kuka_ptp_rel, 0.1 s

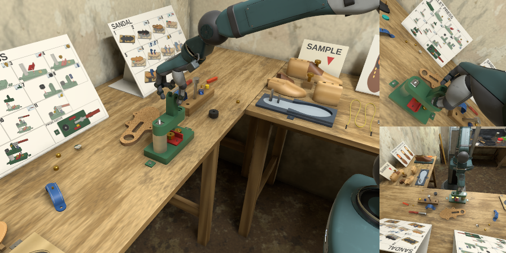R joints 2 13 102 28 -4, 626 -5 167, 1 -4 -100, 100 2 1, 23, tips 15 20 125, 15 73 125, 7 44 73. Torso joints 484. Base. Camera 217 602 554, 41 -73 -55, -86 -51 3

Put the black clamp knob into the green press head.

PTP_REL {A1 0.13, A2 -0.47, A3 -0.39, A4 0.84, A5 -0.09}
GRIP(24.6)
SET_thumb({thumb_x -0.1, thumb_y -4.1, thumb_z 0.0})
SET_index({index_x 0.0, index_y 3.5, index_z 0.0})
